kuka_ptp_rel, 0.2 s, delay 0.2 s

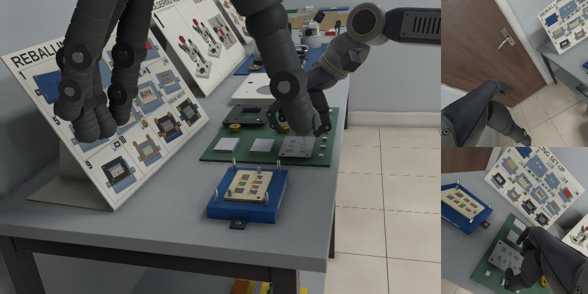R joints 17 -16 7 107 20 -54 -29, 388 -280 43, 6 0 -100, 100 1 6, 37, tips 15 11 113, 15 83 114, 6 44 74, -10 40 66, -21 39 59. L joints -36 76 81 135 -47 -107 -85, 362 289 303, 0 0 -100, -100 0 0, 96, tips 15 12 123, 21 -106 124, 4 -106 125, -13 -107 122, -28 -104 102. Torso joints 640. Base. Camera 272 521 390, 30 -86 -41, -95 -29 -9

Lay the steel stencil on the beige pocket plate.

R: GRIP(37.3)
